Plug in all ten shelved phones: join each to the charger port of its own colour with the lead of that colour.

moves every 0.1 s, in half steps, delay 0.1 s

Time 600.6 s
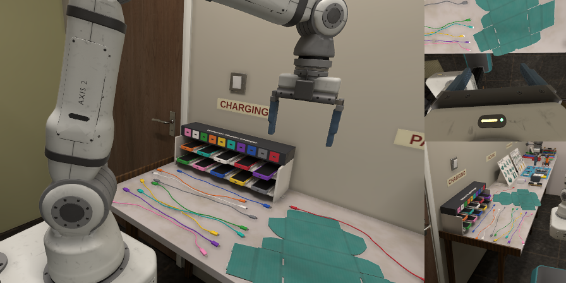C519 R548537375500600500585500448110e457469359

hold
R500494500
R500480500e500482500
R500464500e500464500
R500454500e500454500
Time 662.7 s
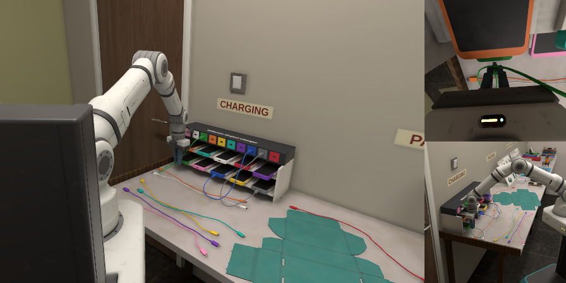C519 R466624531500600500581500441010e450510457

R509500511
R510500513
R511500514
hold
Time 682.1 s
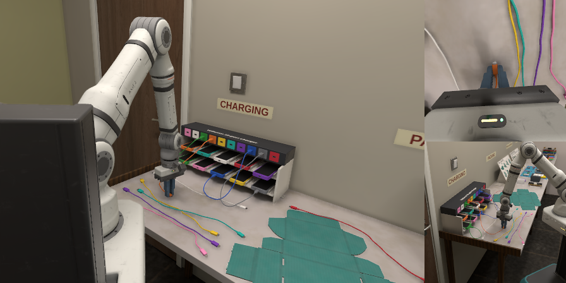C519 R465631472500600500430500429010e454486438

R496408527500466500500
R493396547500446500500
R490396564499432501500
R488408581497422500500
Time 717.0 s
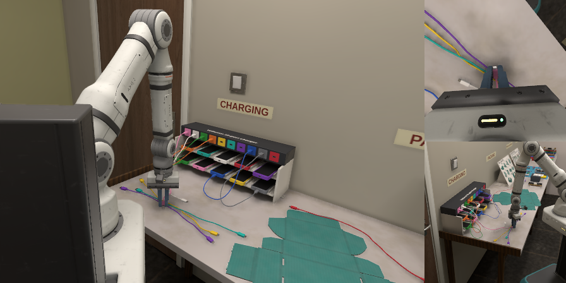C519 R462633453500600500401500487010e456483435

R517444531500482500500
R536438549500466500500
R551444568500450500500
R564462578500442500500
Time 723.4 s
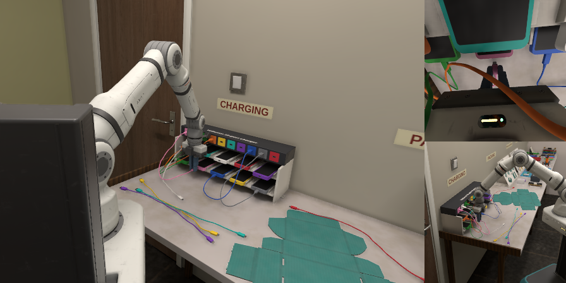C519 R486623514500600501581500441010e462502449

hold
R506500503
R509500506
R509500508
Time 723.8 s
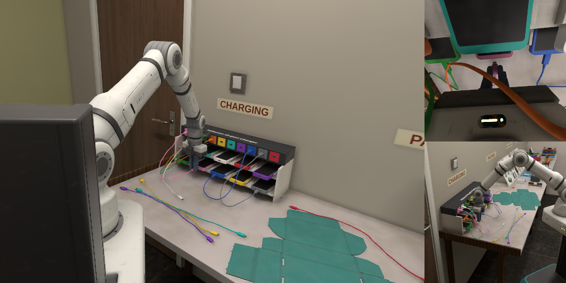C519 R487623514500600501581500441010e462503450

R509498508
R509498508
R509500511
R510500513
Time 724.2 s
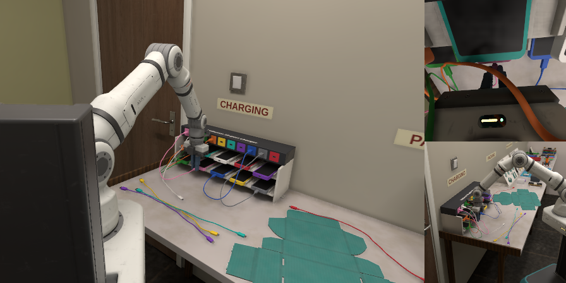C519 R488623516500600501581500441010e463504450

R510498513
R509500511
R507500510501500499500
hold
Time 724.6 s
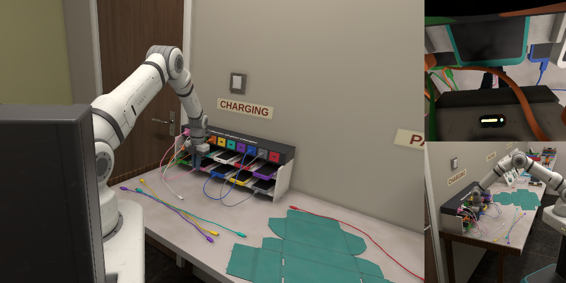C519 R489623517500600500581500441010e463506451

hold
R503500503
R500500500501500499510
hold
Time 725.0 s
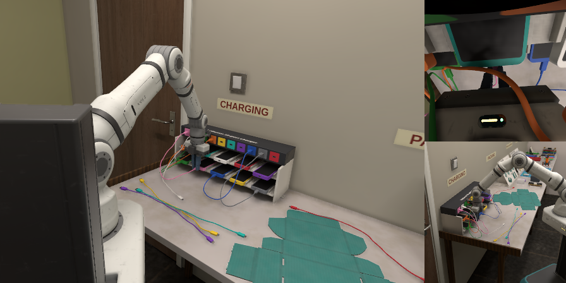C519 R489623517500600500581500441012e463505451

hold
hold
hold
hold
R490488484
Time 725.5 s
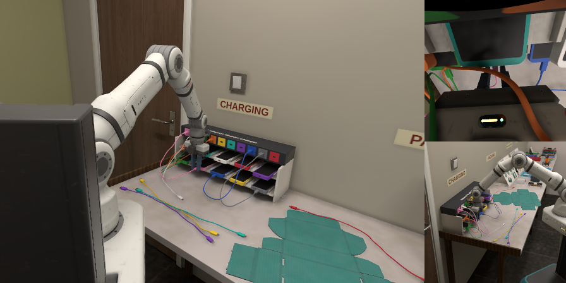C519 R489623517501600500581500441020e463505451

R479476468
R459468442
R447468425500502500500
R450464425500518500500
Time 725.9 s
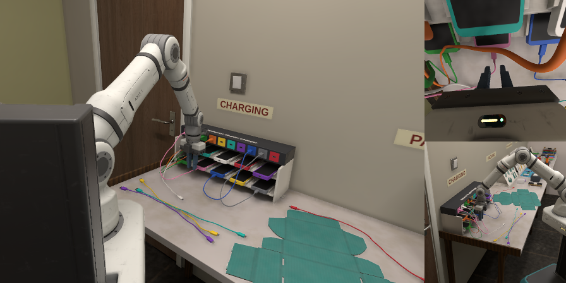C519 R481618506501600501581500441020e459494444

R463462435500536500500
R479478439500560500500
R488496438499578501500
R496506436499588501500
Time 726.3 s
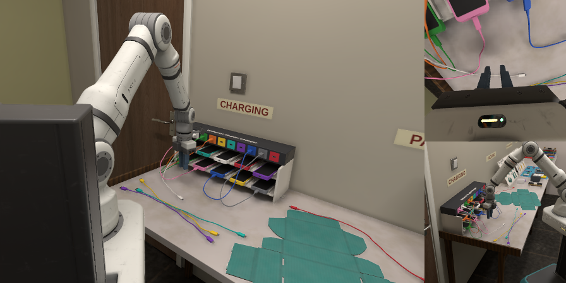C519 R476613493501600501552500414020e455484436

R500504441500590500500
R501502442500590500500
R503500443500590500500
R505502443500590500500
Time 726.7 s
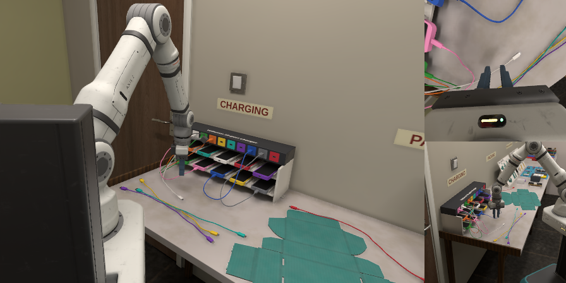C519 R476614481501600500489500401020e456480431

R507508442500590500500
R507524442500588500500
R507540445500582500500
R504548462500556500500
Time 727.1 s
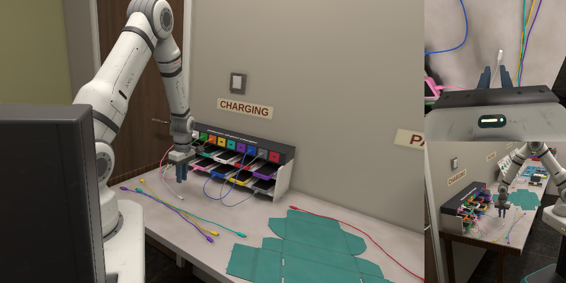C519 R477619469501600500433501426020e459479428

R503544480500528500500
R500528494
R501510499
R500500500
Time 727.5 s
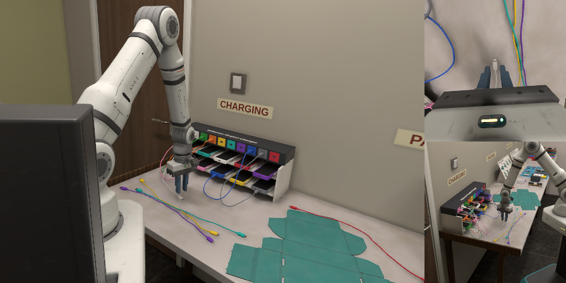C519 R478625466500600500424500435020e461482431

hold
R499502501500500500494
R497508506
R496516510500502500500
R496526510500504500500
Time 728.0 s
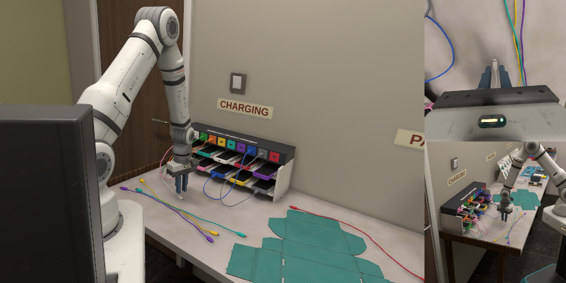C519 R477626467501600500424500435014e461484433

R497534506
R500532500500502500500
R500524500
R500514500
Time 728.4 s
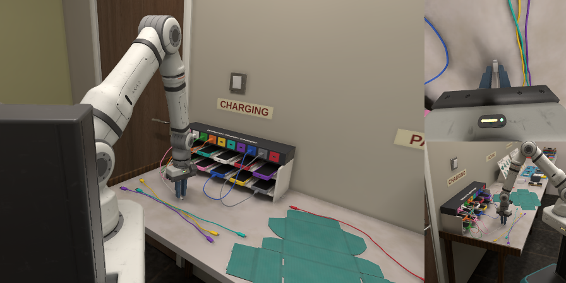C519 R477633468501600500423500436014e462488437

R500508500
hold
hold
hold
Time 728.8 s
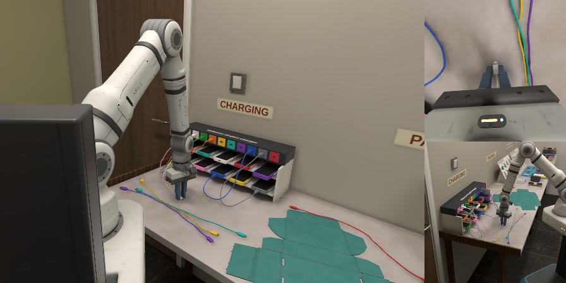C519 R477634468500600500423500436014e463489438

R500502500500500500485
hold
hold
hold
hold
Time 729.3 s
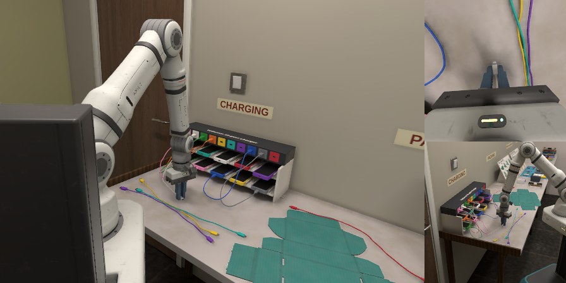C519 R477634468500600500423500436010e463489438

hold
R500484500
R501464501500498500500
R503434503500486500500
R506410506500470500500
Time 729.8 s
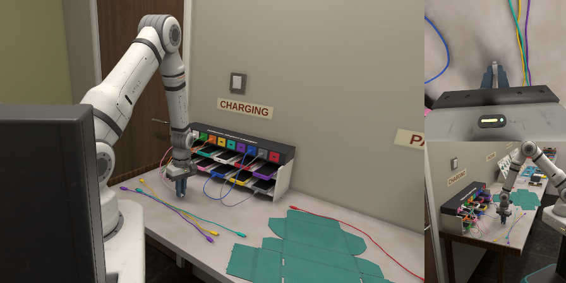C519 R477627468500600500425501433010e461484433

R510390510500452500500
R513382516499440501500
R516382518499430501500
R521384521500422500500
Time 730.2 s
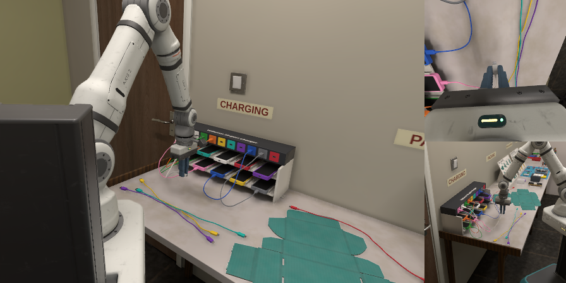C519 R479603471500600500458500409010e455472419

R530392527499418499500
R538402535499420499500
R551428548499422501500
R562460556499426501500
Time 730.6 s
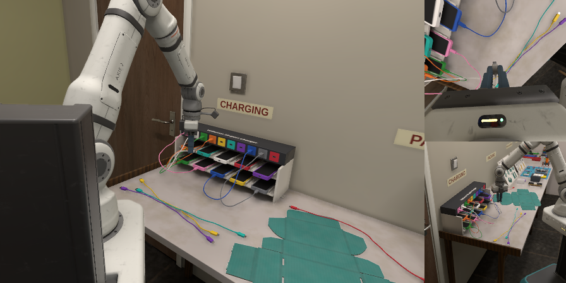C519 R487583478501600500515500401010e454468413

R568506562500426500500
R568546565501426499500
R561578561501428499500
R553594558501434499500
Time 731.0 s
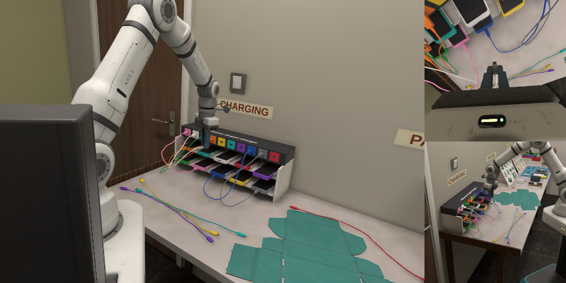C519 R501589491500600500562500422010e463478425

R543592554501450499500
R536582547500466500500
R528558537
R521536527501494499500
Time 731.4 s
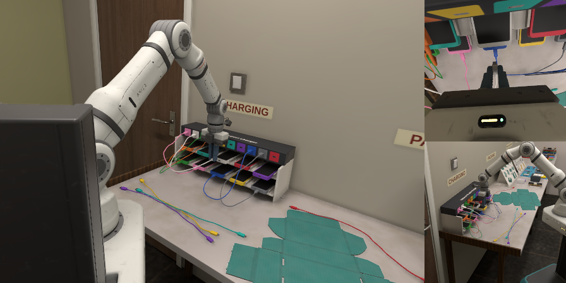C519 R509606501500600500581500441010e471492437

R510514516
R501504504
hold
hold
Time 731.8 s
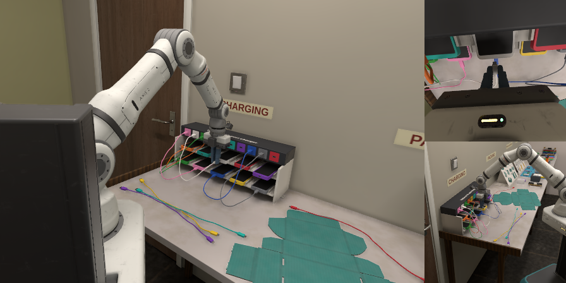C519 R510608503501600501581500442010e472494438

hold
hold
hold
hold
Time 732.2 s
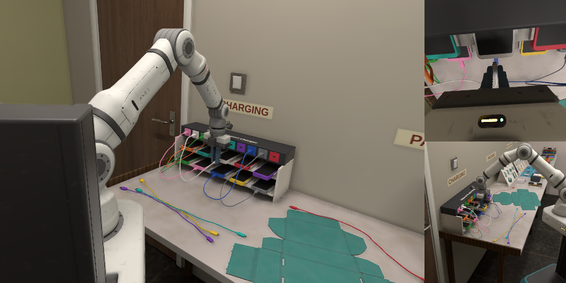C519 R510608503501600501581500442010e472494438

hold
hold
hold
hold
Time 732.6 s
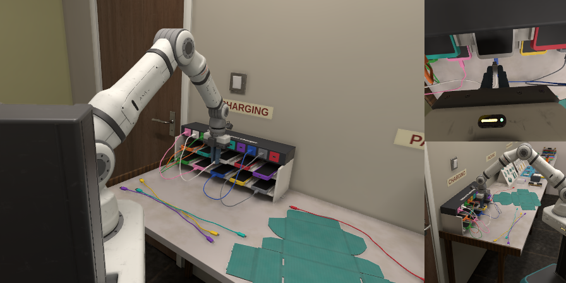C519 R510608503501600501581500442010e472494438

R506500500
R508500500
R508500503
R506498506
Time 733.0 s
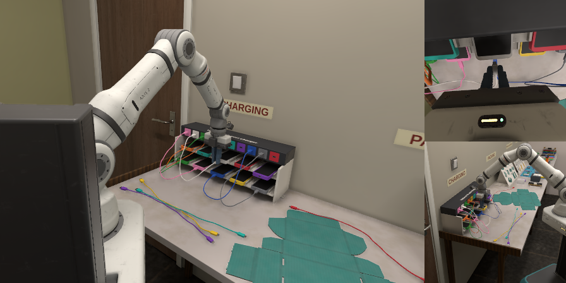C519 R511608503501600501581500442010e472495438

R504498507
R504500507
R506500508
R509500511
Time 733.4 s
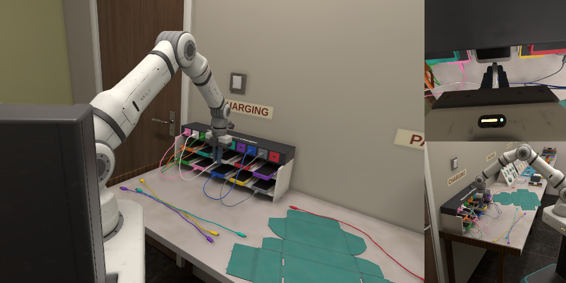C519 R512608504501600501581500442010e473496439

R510500513
R510500513
R510500516
R510500516
